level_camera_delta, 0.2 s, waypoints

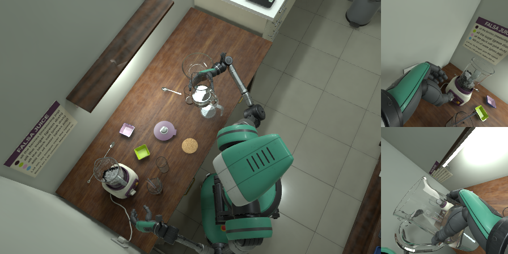R -1 1415 780, -21 4 -98, -98 2 21, 96, tips 13 -18 121, 21 99 125, 2 102 126, -14 104 122, -28 104 102. L -302 1491 171, -33 54 77, 92 0 40, 38, tips 15 -20 124, 21 -73 126, 4 -74 126, -13 -74 122, -28 -76 110. Base. Camera 1794, -4 93 37, 100 4 0

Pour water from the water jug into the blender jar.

R467492465500488500493t505556502i500456496m502467497r501484503 L501500499500500500500t500500500r500500500l500500500 B500500500
